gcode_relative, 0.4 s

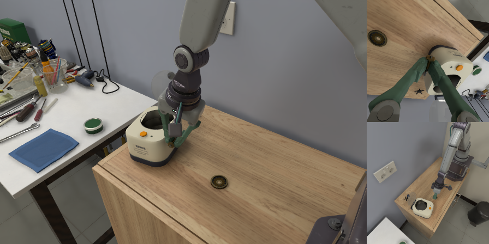R 430 0 112, 23 0 -97, 94 27 23, 5. Camera 115 339 511, 51 -61 -61, -78 -63 -3

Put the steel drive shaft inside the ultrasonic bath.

G91 G1 X55.6 Y-27.8 Z21.2 A-0.4 B3.9 C-1.6 S0.0
